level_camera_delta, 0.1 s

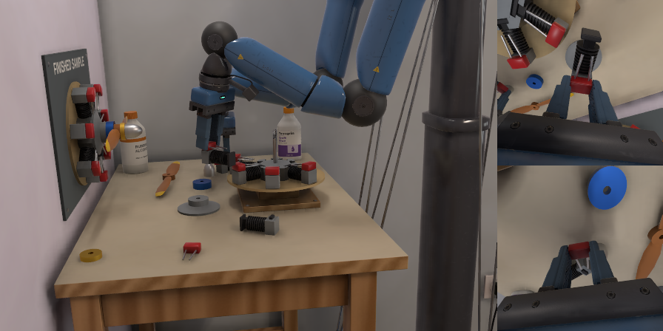R -92 333 1397, 0 98 21, -100 1 -5, 29. L -98 237 1148, -17 98 12, -59 0 -81, 30. Base. Camera 396, -1 25 97, 100 4 0

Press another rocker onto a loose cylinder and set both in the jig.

R495498528501549500471 L524495551500522499471
